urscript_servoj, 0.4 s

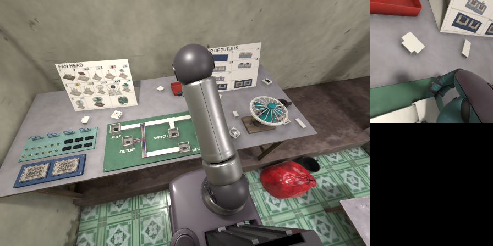R joints -13 47 -17 105 -26 13 72, 543 -40 862, -15 15 -98, 70 -68 -21, 35, tips 15 21 124, 24 70 125, 6 71 125, -10 43 56, -22 42 51. Torso joints 735. Base. Camera 12 140 1608, 54 -11 -84, -20 -98 0
servoj([-0.2226, 0.8239, -0.2947, 1.8317, -0.4497, 0.2235, 1.2514])
rq_move(162)
set_thumb([0.015, 0.021, 0.124])
set_index([0.024, 0.070, 0.125])
set_middle([0.006, 0.071, 0.125])
set_ring([-0.010, 0.043, 0.056])
set_little([-0.022, 0.042, 0.051])
set_torso([0.735])
set_base([0.000, 0.000, 0.0000])

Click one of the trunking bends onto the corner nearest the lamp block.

servoj([-0.5972, 0.9461, -0.6415, 1.9326, -0.4153, 0.0337, 1.4576])
rq_move(202)
set_thumb([0.017, 0.043, 0.119])
set_index([0.022, 0.059, 0.123])
set_middle([0.006, 0.061, 0.122])
set_ring([-0.011, 0.042, 0.056])
